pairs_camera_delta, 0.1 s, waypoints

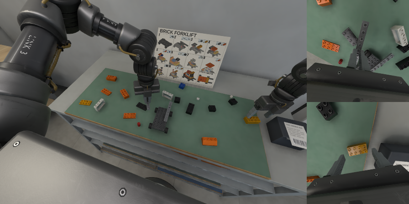R 504 64 597, 0 62 78, 100 -1 1, 78. L -30 -9 629, 0 62 79, 99 -12 9, 9. Base. Head 19 52. Camera 584, 0 -62 -78

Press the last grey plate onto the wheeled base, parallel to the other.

R: position x=+0 y=+1 z=+1 | L: position x=+11 y=+11 z=-9 rotation rx=+0.0 ry=+4.1 rz=+5.1 grip=-9 | base forward=+0 left=+0 turn_left=+0.0
